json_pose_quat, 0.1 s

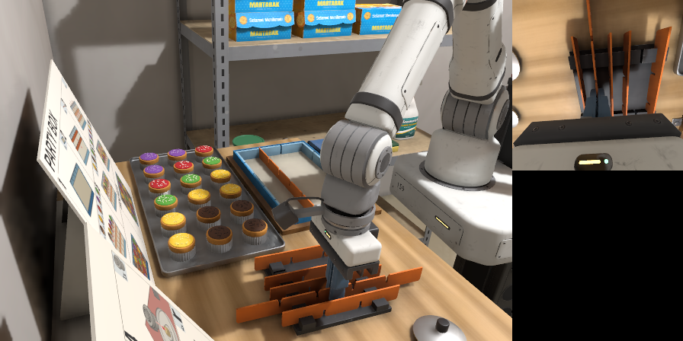R 511 301 806, 0 0 -100, 5 -100 0, 1. Base. Camera 760 723 1250, -25 -85 -46, -96 27 2
{"arm": {"position": [0.511, 0.301, 0.806], "rotation": [0.002, 1.000, 0.023, 0.001], "gripper": 0.001}, "base": [0.000, 0.000, 0.000]}

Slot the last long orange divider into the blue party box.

{"arm": {"position": [0.510, 0.300, 0.824], "gripper": 0.000}}
